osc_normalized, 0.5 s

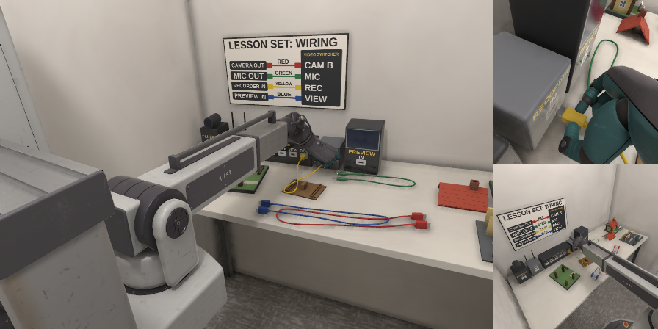R 808 -53 35, 40 15 -90, 21 -98 -7, 0, tips 19 33 105, 19 60 104, 7 32 70, -8 29 64, -17 31 56. Base. Camera -275 -492 596, 73 54 -43, 56 -82 -8

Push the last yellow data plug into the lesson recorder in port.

[0.060, 0.007, 0.000, 0.005, -0.002, 0.012, 1.00, 0.000, 0.000, 0.000, 0.003, -0.003, -0.006, 0.000, 0.000, 0.000, 0.000, 0.000, 0.000, 0.000, 0.000, 0.000, 0.000, 0.000, 0.000]
